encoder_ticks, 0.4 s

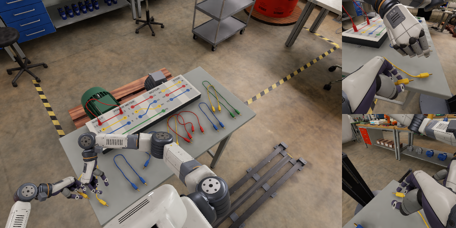R joints 64 6 -69 67 111 -99 -36, 411 58 89, -60 -23 -77, -37 93 1, 14, tips 15 27 124, 15 67 125, 7 44 74, -10 40 66, -21 39 59. L joints 44 46 -52 88 111 -74 -24, 462 150 36, -56 -31 -77, -48 88 0, 1, tips 15 -35 123, 16 -57 124, 7 -44 67, -10 -40 59, -21 -40 53. Torso joints 706. Base. Camera 15 1 1043, 46 -37 -81, -60 -80 2
2771,2112,1266,2808,3315,927,1636,14,15,27,124,15,67,125,7,44,74,-10,40,66,-21,39,59,2544,2576,1458,3052,3306,1202,1779,1,15,-35,123,16,-57,124,7,-44,67,-10,-40,59,-21,-40,53,706,0,0,2048

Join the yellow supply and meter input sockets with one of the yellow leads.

2762,2035,1237,2688,3291,941,1566,13,15,27,124,15,66,125,7,44,74,-10,40,66,-21,39,60,2536,2660,1482,3074,3365,1165,1743,0,18,-55,116,20,-38,115,7,-44,63,-10,-41,57,-21,-41,52,707,0,0,2048
